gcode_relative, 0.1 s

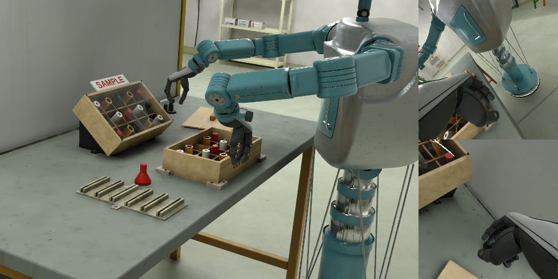R 613 -357 94, 0 1 -100, 95 -33 0, 19, tips 15 30 124, 24 64 125, 6 64 125. L 439 303 111, 0 5 -100, 53 85 4, 24, tips 15 -27 124, 24 -66 125, 6 -66 125. Base. Camera 613 1779 628, -6 -95 -30, -100 4 8

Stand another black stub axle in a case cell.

T1 G91 G1 X9.8 Y-17.6 Z-1.2 A-0.4 B0.0 C1.1 S19.1
T2 G91 G1 X0.0 Y0.0 Z0.0 A0.0 B0.0 C0.0 S24.2
